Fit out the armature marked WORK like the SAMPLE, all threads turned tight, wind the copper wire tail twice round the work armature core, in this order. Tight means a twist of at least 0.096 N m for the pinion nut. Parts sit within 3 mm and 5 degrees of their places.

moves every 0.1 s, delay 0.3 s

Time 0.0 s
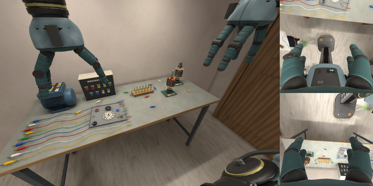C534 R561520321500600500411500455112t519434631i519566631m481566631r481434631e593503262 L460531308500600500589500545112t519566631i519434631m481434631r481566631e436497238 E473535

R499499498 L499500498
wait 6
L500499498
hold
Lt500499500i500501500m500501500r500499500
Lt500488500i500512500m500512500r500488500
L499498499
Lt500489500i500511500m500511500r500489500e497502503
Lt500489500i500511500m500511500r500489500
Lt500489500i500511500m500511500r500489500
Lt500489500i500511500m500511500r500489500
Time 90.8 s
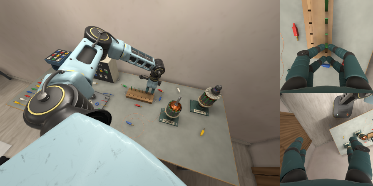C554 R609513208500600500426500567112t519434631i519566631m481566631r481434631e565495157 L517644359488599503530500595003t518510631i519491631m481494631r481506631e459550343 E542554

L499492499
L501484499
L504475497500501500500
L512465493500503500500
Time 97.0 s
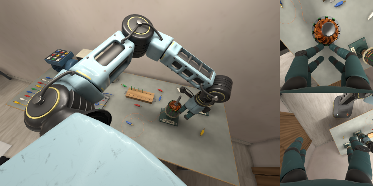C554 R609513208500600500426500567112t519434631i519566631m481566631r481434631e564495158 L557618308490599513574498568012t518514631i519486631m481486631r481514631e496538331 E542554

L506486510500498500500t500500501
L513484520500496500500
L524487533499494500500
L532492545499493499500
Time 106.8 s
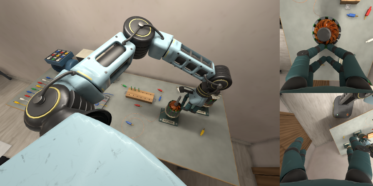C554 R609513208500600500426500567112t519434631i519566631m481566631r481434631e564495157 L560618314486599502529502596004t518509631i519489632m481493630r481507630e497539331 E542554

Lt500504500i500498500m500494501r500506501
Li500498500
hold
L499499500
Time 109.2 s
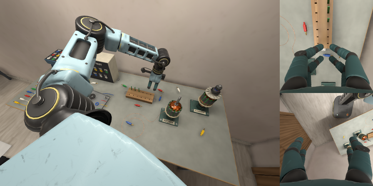C554 R609513208500600500426500567112t519434631i519566631m481566631r481434631e565495157 L514630359489599503530500595014t518515631i519485631m481485631r481515631e452544343 E542554

L488513504e495506499
L496507501
hold
hold
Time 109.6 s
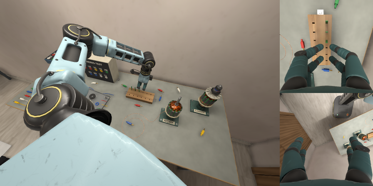C554 R609513208500600500426500567112t519434631i519566631m481566631r481434631e565495157 L503637363489599503530500595014t518515631i519485631m481485631r481515631e444548341 E542554

L499500499
hold
hold
L500506500
L499511500
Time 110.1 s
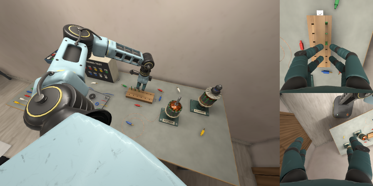C554 R609512208500600500426500567112t519434631i519566631m481566631r481434631e565495157 L503638363488599504530500595014t518515631i519485631m481485631r481515631e444548341 E542554

L499514499
L499512499t500495500i500505500m500505500r500495500
L499508499
L499505499t500495500i500505500m500505500r500495500
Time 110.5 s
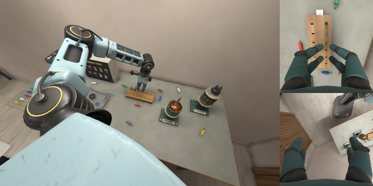C554 R609512208500600500426500567112t519434631i519566631m481566631r481434631e565495157 L502641364488599504530500595014t518515631i519485631m481485631r481515631e445549342 E542554

Lt500495500i500505500m500505500r500494500
Lt500499500i500501500m500505500r500495500
Lm500505500r500495500
Lt500496498i500506497m500503498r500497498
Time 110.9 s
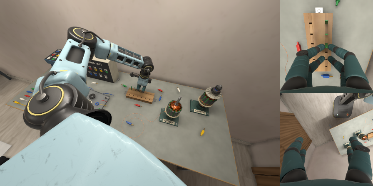C554 R609512208500600500426500567112t519434631i519566631m481566631r481434631e565495157 L502644363488599504530500595006t518511631i519489631m481489631r481511631e446550342 E542554

Lt500492497i500511496m500507496r500492496
Lt500491496i500513494m500510494r500490494
hold
hold
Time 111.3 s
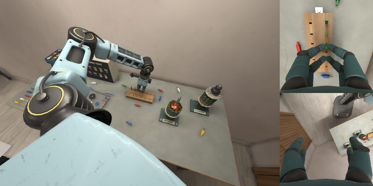C554 R609512208500600500426500567112t519434631i519566631m481566631r481434631e565495157 L502644363488599504530500595003t518509631i519490631m481493631r481506631e446550342 E542554

L500496500
L500493500
L501485499
L503478497500499500500
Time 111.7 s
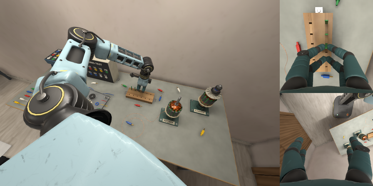C554 R609512208500600500426500567112t519434631i519566631m481566631r481434631e565495157 L502644363488599504530500595002t518509631i519490631m481494630r481506630e446550342 E542554

L510469494500497500500
L520463490500495500500
L534459485500492500500
L545458481500490501500
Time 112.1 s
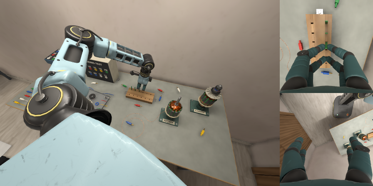C554 R609512208500600500426500567112t519434631i519566631m481566631r481434631e565495157 L504637363489599504529500596002t518509631i519490631m481494630r481506630e444548341 E542554

L554459477500488501500e545482503
L559460475500487501500
L561460474500487500500
L560461472499487500500
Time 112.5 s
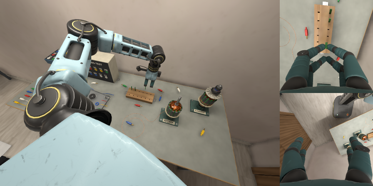C554 R609512208500600500426500567112t519434631i519566631m481566631r481434631e565495157 L516624358488599503520500598002t518509631i519490631m481494630r481506630e450545342 E542554

L557464468499487500500
L554468464499486500500
L548475456500486500500
L542481450500487500500
